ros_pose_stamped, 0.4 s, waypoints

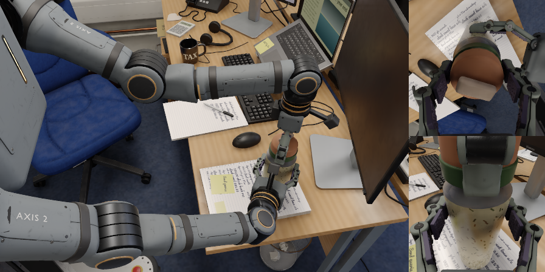R 638 97 169, 51 83 -21, 85 -52 0, 75. L 639 98 236, 0 0 -100, -50 -87 0, 71. Camera 372 -408 872, 8 67 -74, 99 -14 -1
right_pose: {position: {x: 0.6379, y: 0.0969, z: 0.1688}, orientation: {x: -0.678, y: -0.379, z: -0.549, w: 0.308}}
right_gripper: {position: 0.0754}
left_pose: {position: {x: 0.6394, y: 0.0979, z: 0.2364}, orientation: {x: 0.966, y: -0.258, z: -0.002, w: 0.000}}
left_gripper: {position: 0.0710}

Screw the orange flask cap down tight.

right_pose: {position: {x: 0.6379, y: 0.0968, z: 0.1692}, orientation: {x: -0.678, y: -0.380, z: -0.549, w: 0.307}}
right_gripper: {position: 0.0656}
left_pose: {position: {x: 0.6402, y: 0.0980, z: 0.2352}, orientation: {x: 0.965, y: -0.262, z: -0.002, w: 0.002}}
left_gripper: {position: 0.0614}
